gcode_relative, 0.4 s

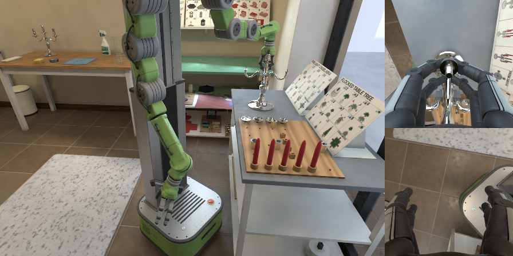R 170 -288 571, -20 -34 -92, -75 66 -8, 126, tips 18 -74 147, 18 74 147, -18 74 147, -18 -74 147. L 94 772 955, -1 1 -100, 90 44 0, 5, tips 19 10 146, 18 -11 146, -18 -11 146, -18 10 147. Base. Camera 742 -732 1379, -57 66 -49, 76 65 -1

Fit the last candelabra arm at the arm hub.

T2 G91 G1 X0.3 Y-0.7 Z-2.0 A0.0 B0.0 C0.0 S0.0
